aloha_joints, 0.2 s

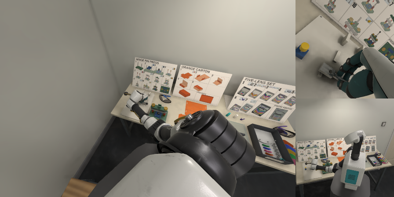R joints 20 7 62 -29 -66 68, 505 -383 25, -3 -2 -100, 48 -88 0, 3, tips 15 37 124, 24 55 126, 6 55 125, -10 40 59, -21 40 53. Torso joints 454. Base. Head -41 51. Camera 49 -54 763, 47 -42 -78, -66 -75 0
[0.351, 0.122, 1.074, -0.499, -1.155, 1.178, 0.04, 0.015, 0.037, 0.124, 0.024, 0.055, 0.126, 0.006, 0.055, 0.125, -0.010, 0.040, 0.059, -0.021, 0.040, 0.053, 0.454, 0.000, 0.000, 0.000, -0.723, 0.888]

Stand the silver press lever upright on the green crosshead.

[0.351, 0.122, 1.073, -0.499, -1.155, 1.179, 0.00, 0.017, 0.053, 0.117, 0.022, 0.045, 0.122, 0.006, 0.048, 0.121, -0.010, 0.041, 0.057, -0.021, 0.041, 0.052, 0.454, 0.000, 0.000, 0.000, -0.722, 0.888]
